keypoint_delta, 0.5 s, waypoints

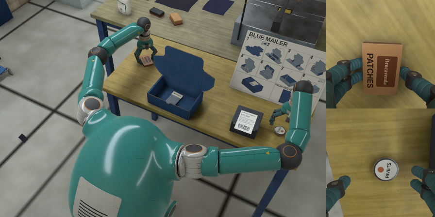R 534 1117 832, -1 100 0, -87 -1 48, 94, tips 0 -56 146, 12 55 147, -12 55 147. L -110 1159 1338, 0 100 0, 94 0 33, 54, tips 0 37 146, 12 -34 147, -12 -34 147. Base. Camera 1976, -1 77 64, 100 1 0

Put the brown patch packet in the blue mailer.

R500500500504500498496500502t500500500i500500500m500500500 L500500500483500494517501506t500486497i500509498m500510498
